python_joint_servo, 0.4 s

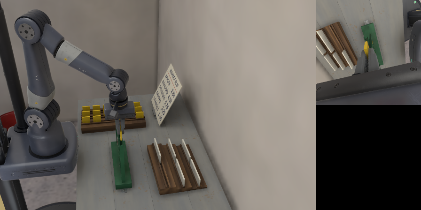R joints 21 10 107 0 63 -111, 360 -115 293, 1 0 -100, -100 0 -1, 5. Torso joints 533. Base. Camera 295 -1202 1135, 16 82 -55, 98 -18 2
arm.servo_j([0.369, 0.170, 1.860, 0.001, 1.106, -1.940])
arm.gripper.move(0.005)
torso.move(0.533)
base.move(0.000, 0.000, 0.000)

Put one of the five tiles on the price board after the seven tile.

arm.servo_j([0.371, 0.189, 1.884, 0.002, 1.064, -1.942])
arm.gripper.move(0.000)
